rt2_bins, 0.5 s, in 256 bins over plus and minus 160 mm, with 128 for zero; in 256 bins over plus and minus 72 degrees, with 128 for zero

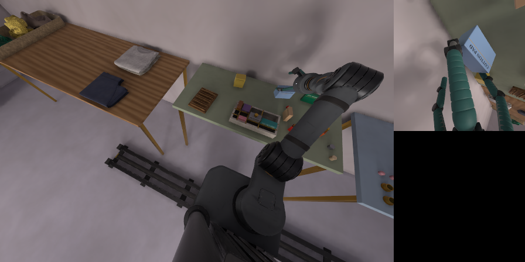R 831 -43 152, 68 26 -68, -63 -25 -73, 111. Base. Camera -2 197 753, 42 20 -89, 43 -90 0

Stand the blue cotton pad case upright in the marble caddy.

0 40 134 156 128 128 105 46 128 128 128
